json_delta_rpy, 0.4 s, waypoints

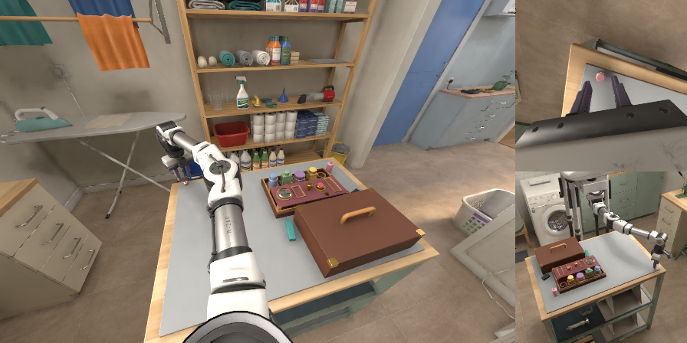R 919 148 60, 0 1 -100, 52 -86 0, 35. Base. Camera 253 -22 568, 76 -20 -62, -26 -97 0

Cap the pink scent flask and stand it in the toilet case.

{"arm": {"position": {"x": 1.2, "y": 1.0, "z": -31.5}, "rotation": {"roll": 0.0, "pitch": -0.1, "yaw": 0.0}}, "base": {"forward": 0.1, "left": -0.2, "turn_left": 0.0}}
